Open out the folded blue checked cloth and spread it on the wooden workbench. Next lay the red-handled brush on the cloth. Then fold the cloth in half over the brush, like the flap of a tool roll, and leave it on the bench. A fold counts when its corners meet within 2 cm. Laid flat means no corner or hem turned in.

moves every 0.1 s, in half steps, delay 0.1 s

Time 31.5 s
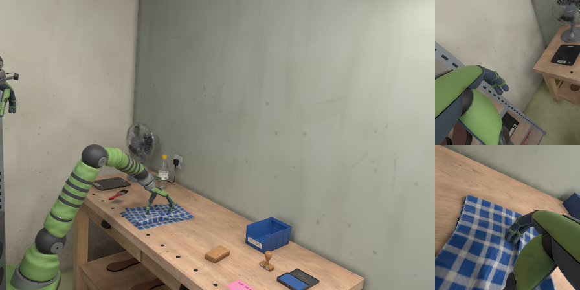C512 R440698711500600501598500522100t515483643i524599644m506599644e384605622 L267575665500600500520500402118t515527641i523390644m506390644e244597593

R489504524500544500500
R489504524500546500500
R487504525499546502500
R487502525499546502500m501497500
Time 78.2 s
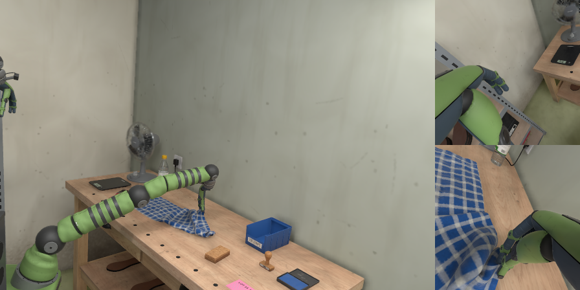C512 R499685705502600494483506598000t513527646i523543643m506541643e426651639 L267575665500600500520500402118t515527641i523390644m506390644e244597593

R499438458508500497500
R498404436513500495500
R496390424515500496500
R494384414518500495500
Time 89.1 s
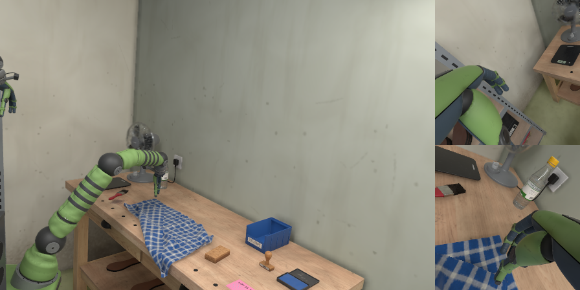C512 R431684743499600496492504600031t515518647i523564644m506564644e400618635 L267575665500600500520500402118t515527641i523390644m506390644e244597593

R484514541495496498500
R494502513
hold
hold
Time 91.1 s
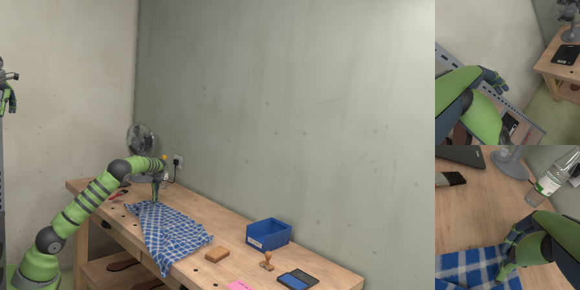C512 R429698750500600493490507599030t515518647i523563643m506563644e403624641 L267575665500600500520500402118t515527641i523390644m506390644e244597593

R494502554
R492500562t500502500i500499500m500499500
R493500565t500506501i500498500m500499500
R494500563t500510500i499496499m500498499
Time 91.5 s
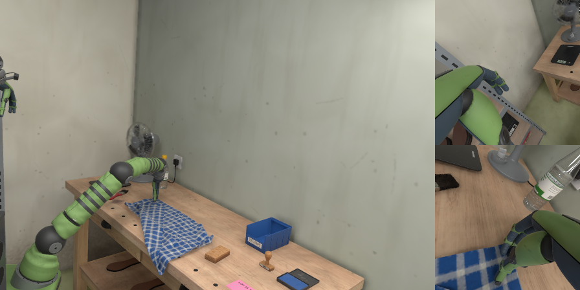C512 R428698760500600493490507599028t515518647i523561643m506562643e404629649 L267575665500600500520500402118t515527641i523390644m506390644e244597593

R494500563
R492500558t500505500i500499500
R495500541i500499501m500498501
Rt500494500i501505502m500503502
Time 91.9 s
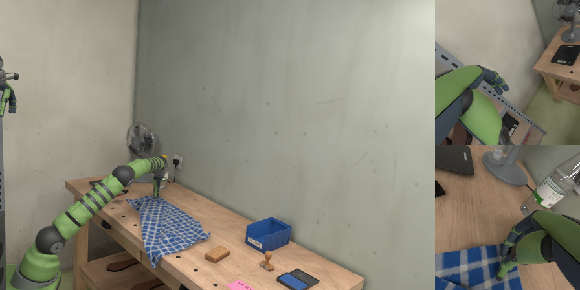C512 R427698769500600492490508599021t514523647i522558643m506560643e403636659 L267575665500600500520500402118t515527641i523390644m506390644e244597593

Rt501493499m500503501
R497500501i501505501m500504501
Rt500496500i501505501
Rt500496500m500503501
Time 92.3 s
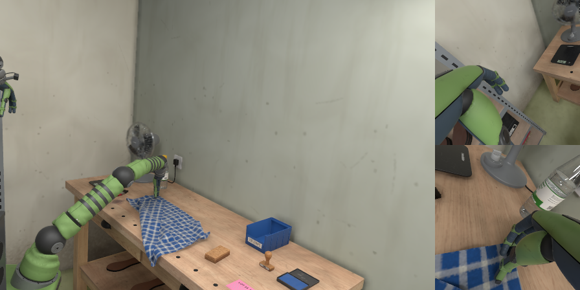C512 R427698770501600493490507599028t515518647i523561643m506562643e403637659 L267575665500600500520500402118t515527641i523390644m506390644e244597593

R498486499i501505501
R499460497i500505501m501503501
R507442484t500501500i500504501
R526436457t500503500i500499500m500499500
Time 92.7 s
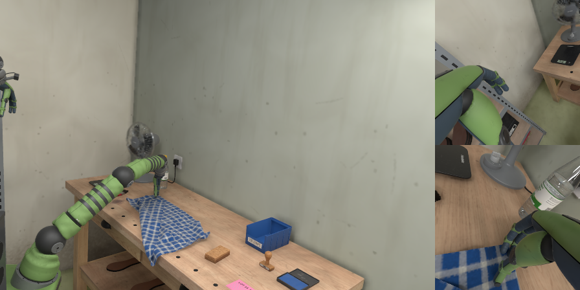C512 R428694770500600493490507599035t515515647i523566644m507565644e402636659 L267575665500600499520500402118t515527641i523390644m506390644e244597593

R544450430
R557470411
R558486408i500499500
R554494412
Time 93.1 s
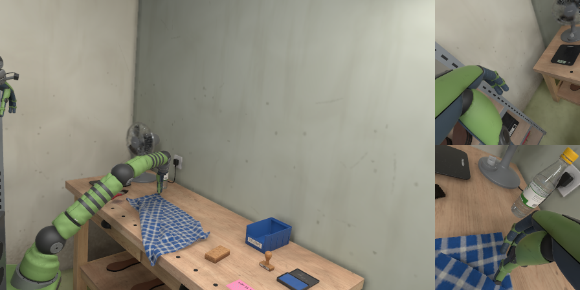C512 R436688758501600493490507599031t515518647i524564644m506564644e404630649 L267575665500600499520500402118t515527641i523390644m506390644e244597593

R541496433e516480448
R523498458e512490468
hold
hold
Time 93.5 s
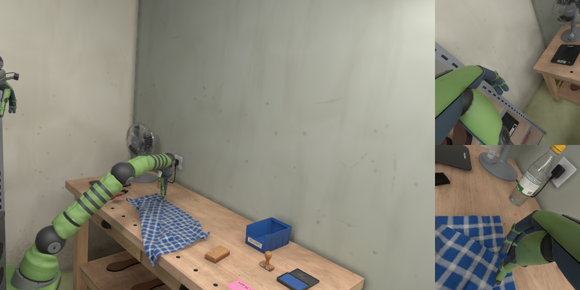C512 R441688749501600493490507599031t515518647i523564644m506564644e406627643 L267575665500600499520500402118t515527641i523390644m506390644e244597593

hold
hold
R498516490500506500500
R498534484500512500500
R499544482500514500500
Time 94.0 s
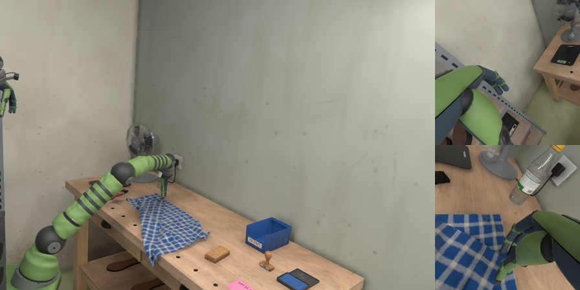C512 R441690749500600493493507599031t515518647i523564644m506564644e406626642 L267575665500600499520500402118t515527641i523390644m506390644e244597593

R499542487
R497536492
R498528495
R497518497
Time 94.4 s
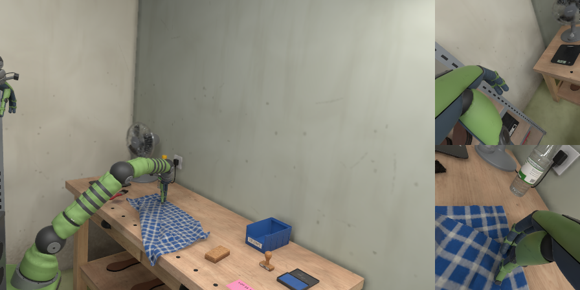C512 R441697747500600493497507600031t515518647i523564644m506564644e406626640 L267575665500600499520500402118t515527641i523390644m506390644e244597593

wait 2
R499504497500500500500
hold
Ri499500500
Rt500505500i500495500m500495500
hold
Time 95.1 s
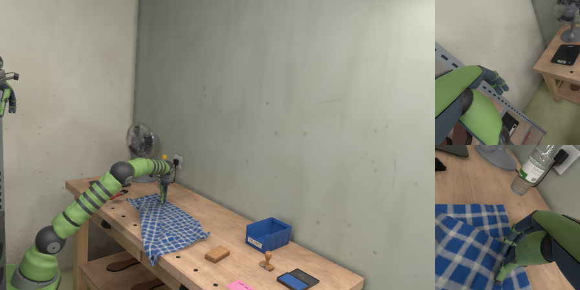C512 R441698747500600494497506600030t515518647i523563644m506563644e406626640 L267575665500600500520500402118t515527641i523390644m506390644e244597593

Rt500505500m500495500
Rt500505500i500495500m500495500
Rt500505500i500495500m500495500
Rt500505500i500495500m500495500
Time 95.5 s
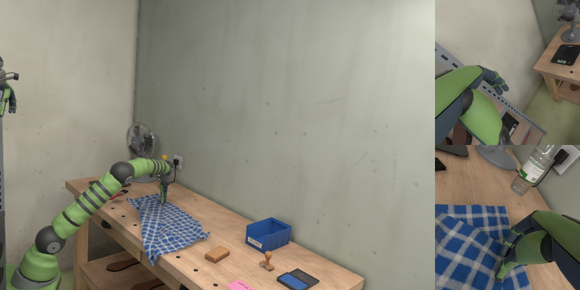C512 R441698747500600493497507600019t515522647i523557644m506556644e406626640 L267575665500600500520500402118t515527641i523390644m506390644e244597593

Rt500505500i500495500m500495500
Rt500505500i499494500m500495500
Rt500505500i499494500m500495500
Rt500505500i500494500m500495500
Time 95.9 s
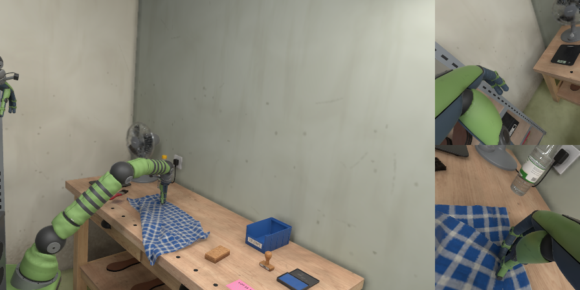C512 R441698747500600493497507600010t515525646i523551644m506549644e406626640 L267575665500600500520500402118t515527641i523390644m506390644e244597593

Rt500505500i500494500m500495500
Rt500505500i500494500m500495500
Rt500505500i500494500m500495500
hold
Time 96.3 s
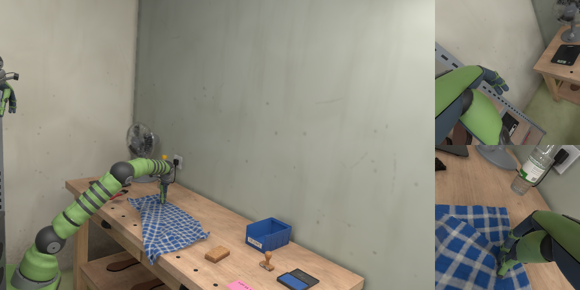C512 R441698747500600493497507600001t514527646i523544644m506543644e406626640 L267575665500600500520500402118t515527641i523390644m506390644e244597593

Rt501503500i499498499m500499499
Rt501511500i498494497m500496498
Rt501519499i497491495m500494496
Rt501521499i497491495m499493496
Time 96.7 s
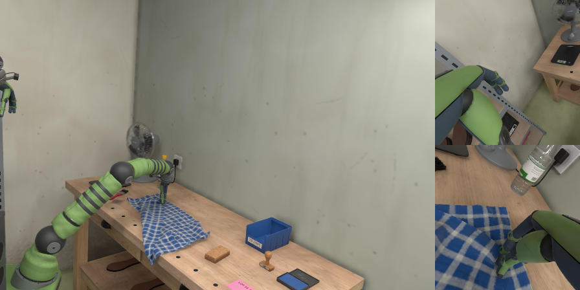C512 R441698747500600493497507600000t515528646i522539643m507542644e406626640 L267575665500600500520500402118t515527641i523390644m506390644e244597593

hold
hold
Ri498493496
R493492495t502520498
R484472491
